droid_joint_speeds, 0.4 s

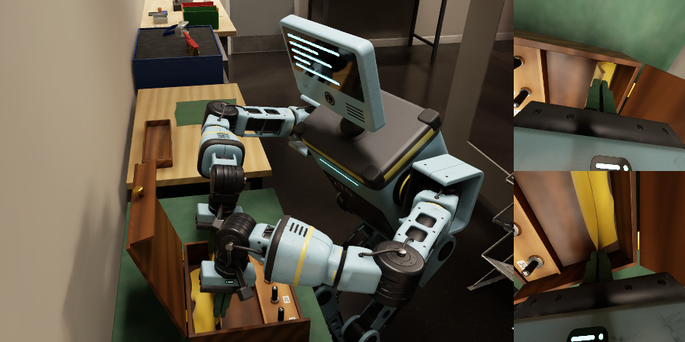R joints 138 10 -98 84 -87 87 3, 566 -14 96, 19 -7 -98, 92 -34 20, 2. L joints 128 32 -85 80 87 -87 -62, 645 182 95, 19 -8 -98, 92 -34 21, 3. Torso joints 299. Base. Camera 932 839 871, -43 -74 -51, -86 50 0

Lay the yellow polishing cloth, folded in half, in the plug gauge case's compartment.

[-0.11, -0.01, -0.07, 0.33, -0.13, -0.10, 0.35, 1.00, -0.16, 0.28, -0.03, 0.50, -0.11, 0.11, 0.22, 0.95, 0.000, 0.000, 0.000, 0.000]
